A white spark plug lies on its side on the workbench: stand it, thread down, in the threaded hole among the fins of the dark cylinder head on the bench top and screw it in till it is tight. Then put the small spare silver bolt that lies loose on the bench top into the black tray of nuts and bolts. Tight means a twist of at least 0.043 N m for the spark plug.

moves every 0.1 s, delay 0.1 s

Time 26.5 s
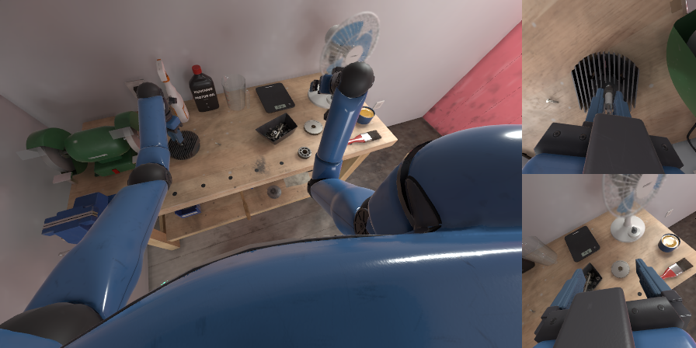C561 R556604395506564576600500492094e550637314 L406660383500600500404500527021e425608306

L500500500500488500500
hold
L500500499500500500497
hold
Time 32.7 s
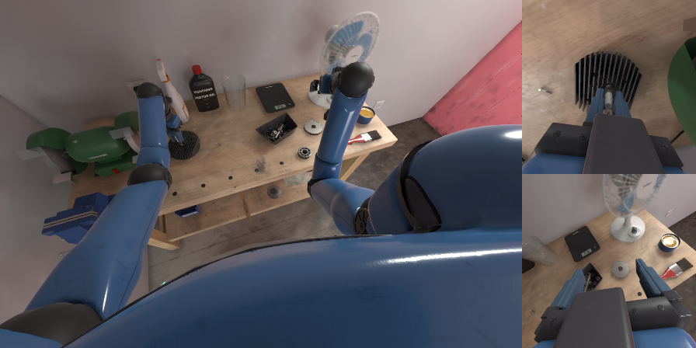C561 R556604394506564576600500492094e550637314 L406660383500600500400500508021e425608306

hold
hold
L500500500500501500497
L500500500501500500497
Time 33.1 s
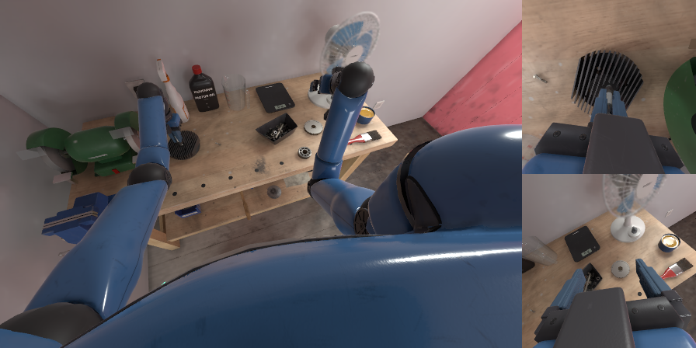C561 R556604394506564576600500492094e550637314 L406660383500600499400500497011e425608306

L500500500501500500497
L500500500500500500497
L500500500500500500497
L500500500500504500497
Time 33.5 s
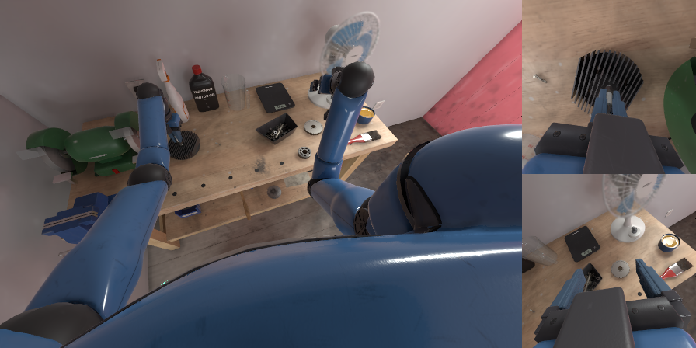C561 R556604395506564576600500492094e550637314 L406660383500600500400500498011e425608306

L500500500500524500497
L500501500500545500497
L500501500500554500497
L500501500500557500497
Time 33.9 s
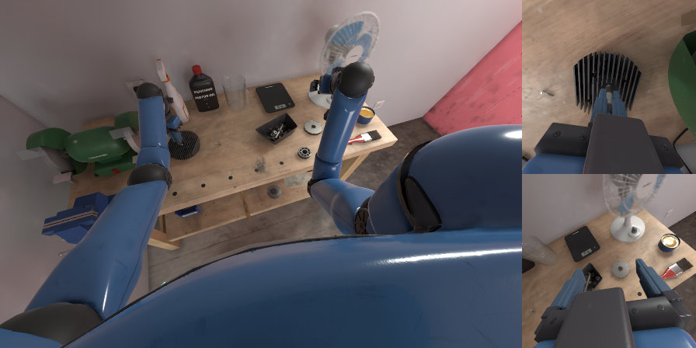C561 R556604395506564576600500492094e550637314 L406660384500600500405500532011e425608306

L500501500500557500497
L500501500500556500497
L500501500500556500497
L500501500500557500497
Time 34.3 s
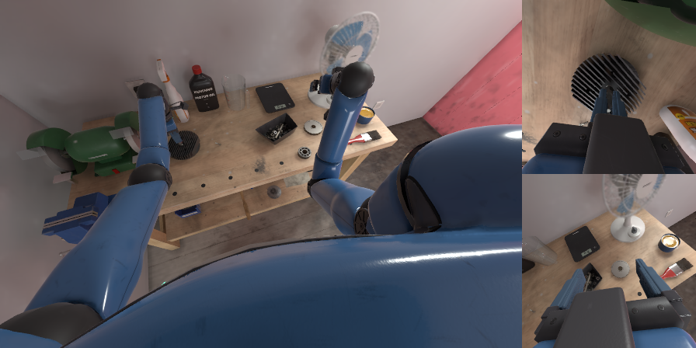C561 R556604395506564576600500492094e550637314 L406660384500600500463500593011e425609306

L500501500500557500497
L500501500500557500497
L500501500500556500497
L500501500500556500497
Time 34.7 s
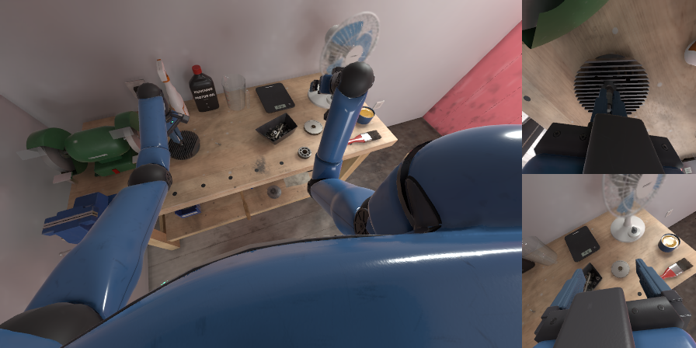C561 R556604395506564576600500492094e550637314 L406660384500600500546500589011e425609306

L500501500500557500497
L500501500500557500497
L500501500500556500497
L500501500500556500497
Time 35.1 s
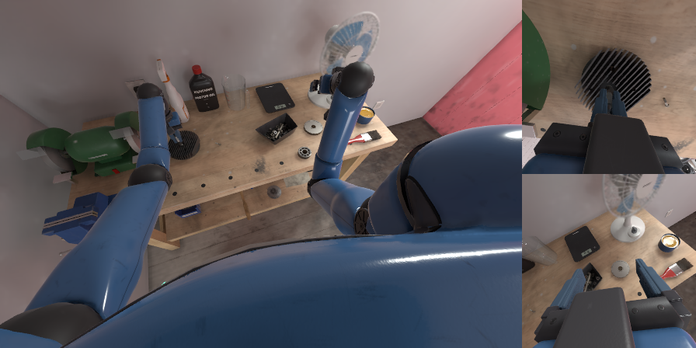C561 R556604395506564576600500492094e550637314 L406660383500600500597500523011e425609306

L500501500500557500497
L500501500500557500497
L500501500500556500497
L500501500500553500510
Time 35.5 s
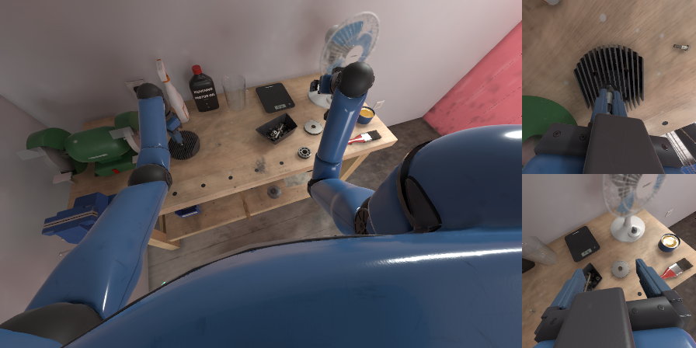C561 R556604395506564576600500492094e550637314 L406660383500600500581500441011e425609306

L500501500500533500500
L500501500500512500500
hold
hold
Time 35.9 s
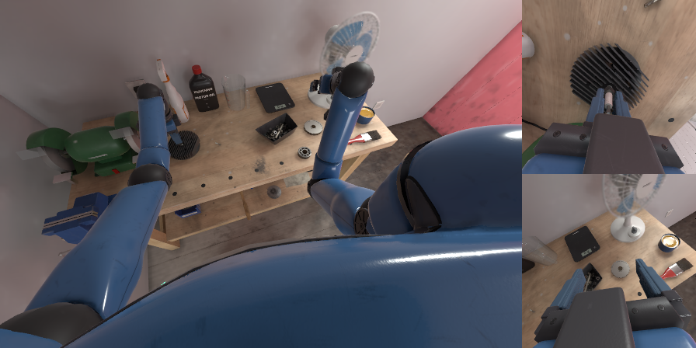C561 R556604395506564576600500492094e550637314 L406660383500600500542500409021e425609306

hold
hold
hold
L500499500500476500500
L500498500500452500500
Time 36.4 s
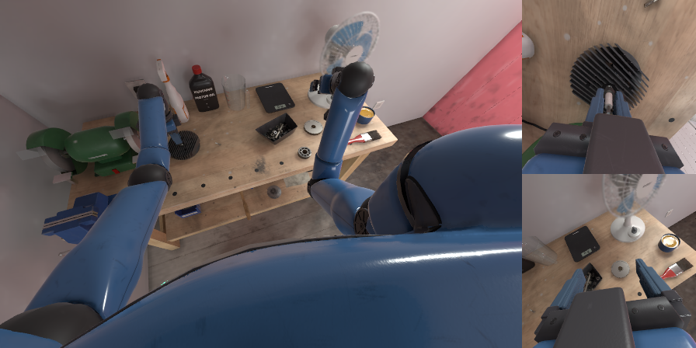C561 R556604395506564576600500492094e550637314 L406660383500600500546500411021e425609306

L500499500500444500500
L500499500500444500500
L500499499500444500500
L500500499500444500500
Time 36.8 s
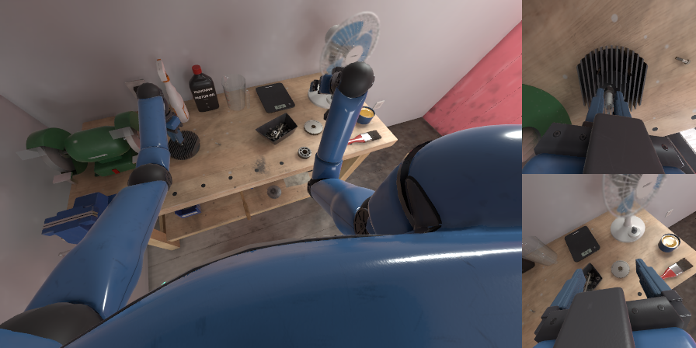C561 R556604394506564576600500492094e550637314 L406660383500600500597500475021e425609306

L500500500500443500500
L500500500500443500500
L501500500500443500500
L501500500500444500500
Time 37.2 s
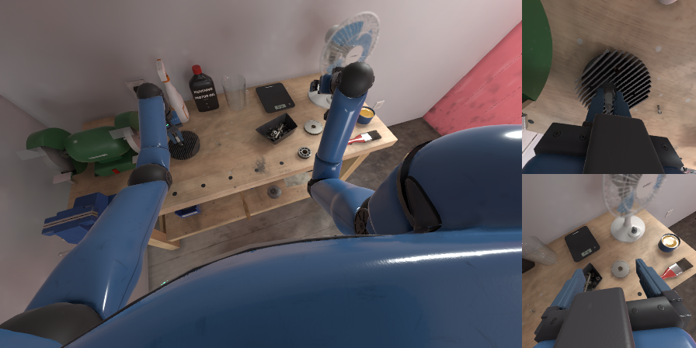C561 R556604395506564576600500492094e550637314 L406660383500600500582500558021e425609306

L500499500500444500500
L500499499500443500500
L500499499500443500500
L500500500500444500500
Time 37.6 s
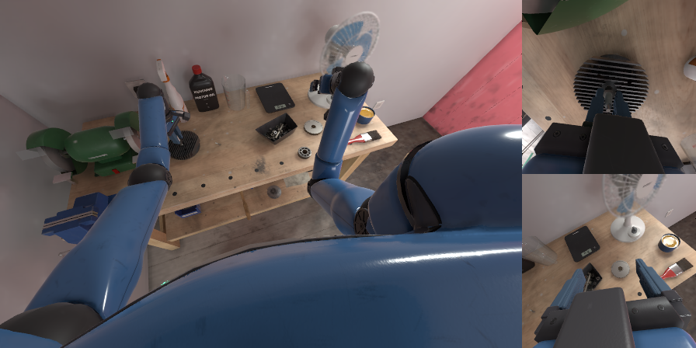C561 R556604394506564576600500492094e550637314 L406660383500600500510500600021e425609306

L500500500500444500500
L500500500500443500500
L500499500500443500500
L500499500500444501500
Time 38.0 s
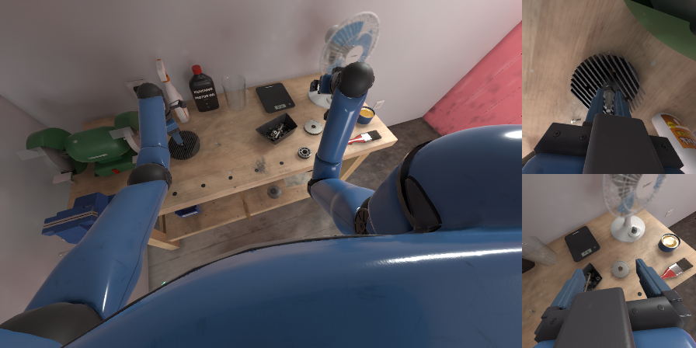C561 R556604394506564576600500492094e550637314 L406660383500600499431501572021e425608306

L500499500500444501500
L500500500501447500487
L500500500501467500500
L500500499500488500500
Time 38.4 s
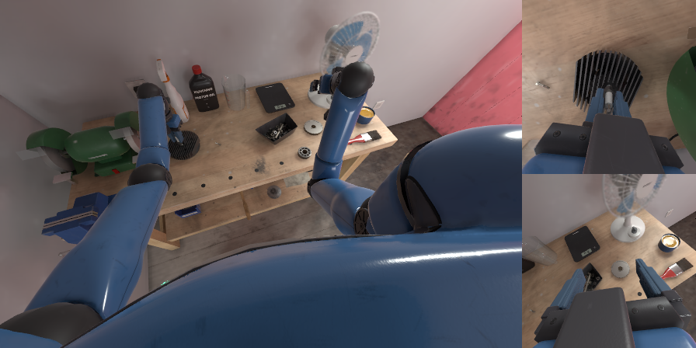C561 R556604394506564576600500492094e550637314 L406660383500600500400500502021e425609306

hold
hold
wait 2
L500500500500500500497
hold
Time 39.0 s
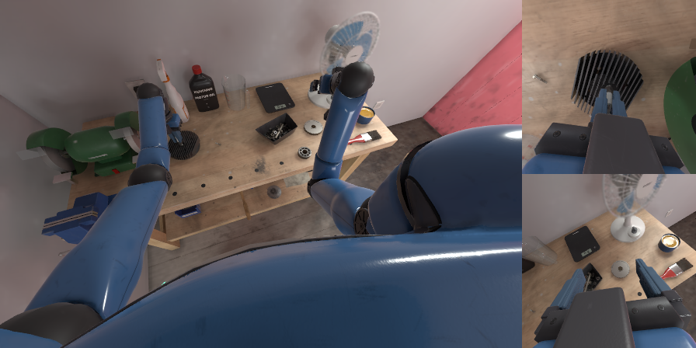C561 R556604394506564576600500492094e550637314 L406660383500600500400500497011e425609306

hold
L500501500500524500500
L500501500500548500500
L500501500500556500500
L500501500500557500500
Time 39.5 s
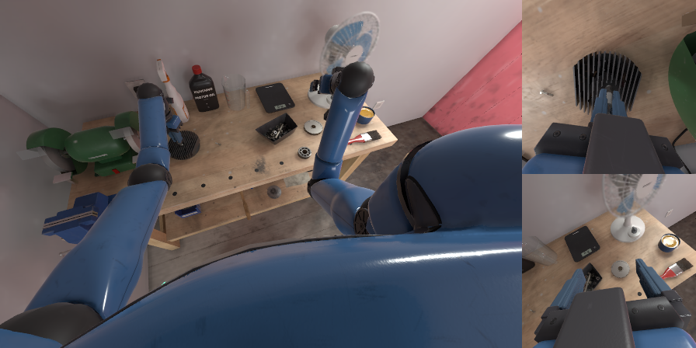C561 R556604395506564576600500492094e550637314 L406660384500600500405500532011e425609306

L500501500500557500500
L500501500500557500500
L500501500500556500500
L500501500500556500500
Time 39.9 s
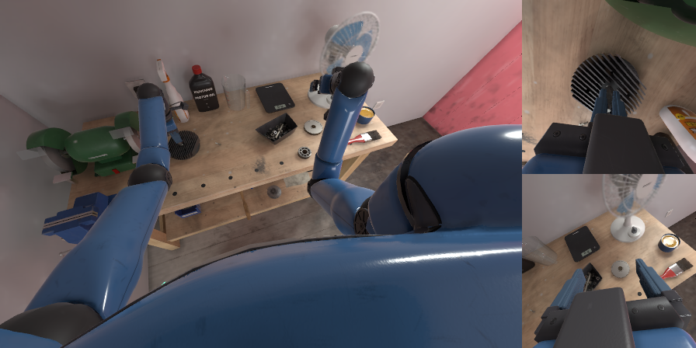C561 R556604395506564576600500492094e550637314 L406660384500600500463500593011e425609306

L500501500500557500500
L500501500500557500500
L500501500500557500500
L500501500500557500500
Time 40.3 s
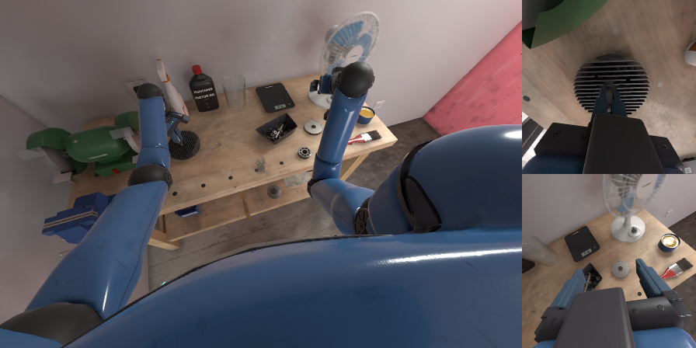C561 R556604395506564576600500492094e550637314 L406660384500600500546500589011e425609306

L500501500500556500500
L500501500500556500500
L500501500500557500500
L500501500500557500500
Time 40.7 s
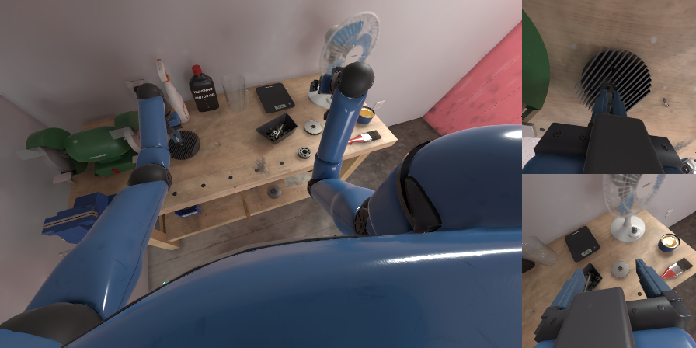C561 R556604395506564576600500492094e550637314 L406660383500600500597500524011e425609306

L500501500500556500500
L500501500500557500500
L500501500500557500500
L500501500500553500510
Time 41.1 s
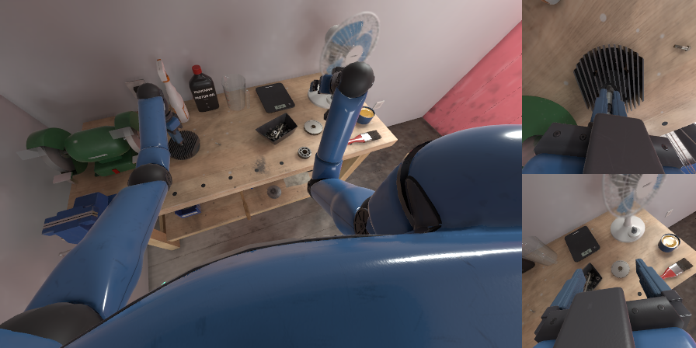C561 R556604395506564576600500492094e550637314 L406660383500600500581500442011e425609306

L500501500500533500500
L500501500500512500500
hold
hold
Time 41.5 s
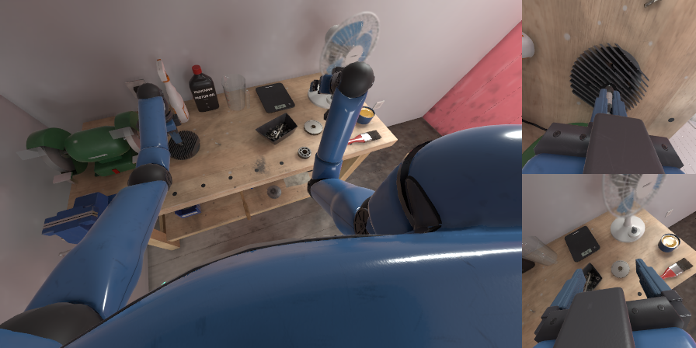C561 R556604395506564576600500492094e550637314 L406660383500600500542500409011e425609306

hold
hold
hold
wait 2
L500499500500476500500
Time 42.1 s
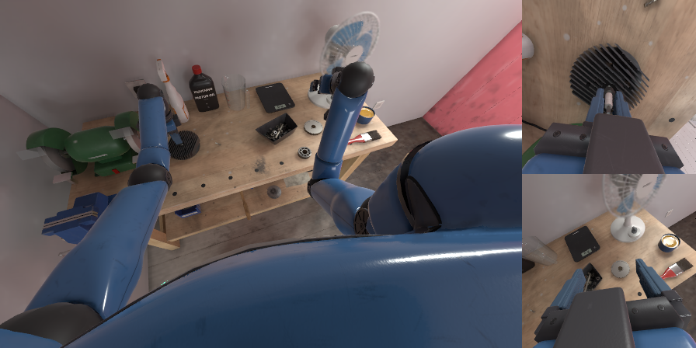C561 R556604394506564576600500492094e550637314 L406660383500600500542500409021e425609306

L500499500500452500500
L500499500500444500500
L500499500500444500500
L500499499500443500500
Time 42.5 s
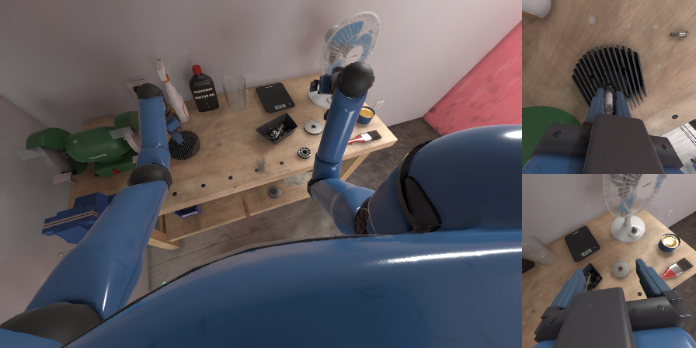C561 R556604394506564576600500492094e550637314 L406660383500600500584500446021e425609306

L500499499500443500500
L500500500500444500500
L500500500500444500500
L500500500500443500500
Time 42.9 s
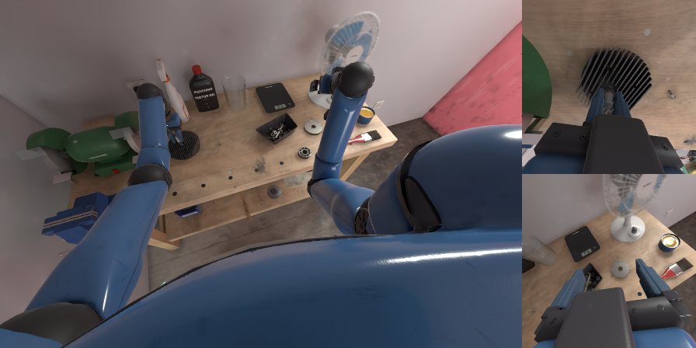C561 R556604394506564576600500492094e550637314 L406660383500600500596500528021e425609306

L500500500500443500500
L500499500500444500500
L500499499500444500500
L501500499500443500500
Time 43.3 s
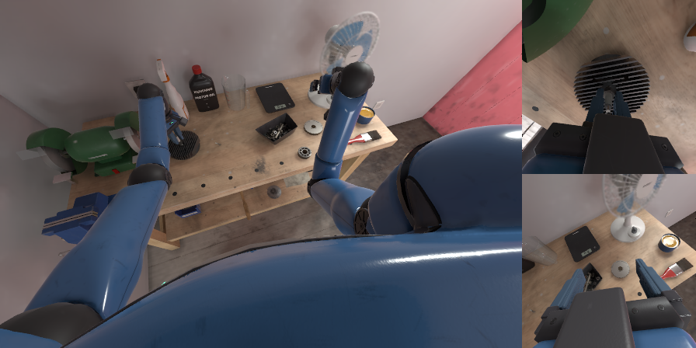C561 R556604394506564576600500492094e550637314 L406660383500600500541500591021e425608306

L500500500500443500500
L500500500500444500500
L500499500500444500500
L500499500500443500500
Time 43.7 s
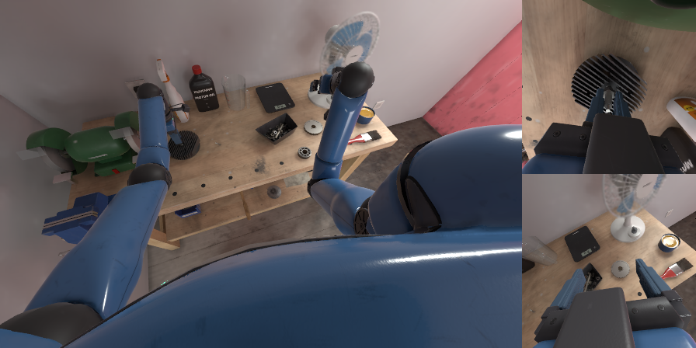C561 R556604395506564576600500492094e550637314 L406660383500600500458500591021e425608306

L500499500500443500500
L500500499500444501500
L500500499500448501488
L500500500500467500500
